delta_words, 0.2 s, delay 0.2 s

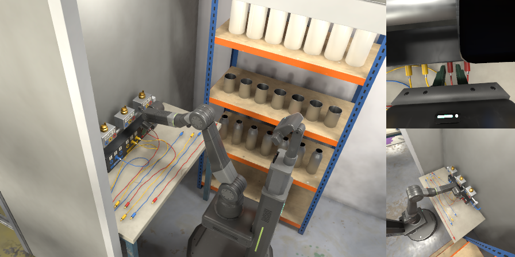R -229 1388 1551, -33 93 18, 47 0 88, 24. Base. Camera 2256, 3 66 75, 100 -4 0

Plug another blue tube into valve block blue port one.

R right 16 up 30 near 22 ccw 1 B500500500
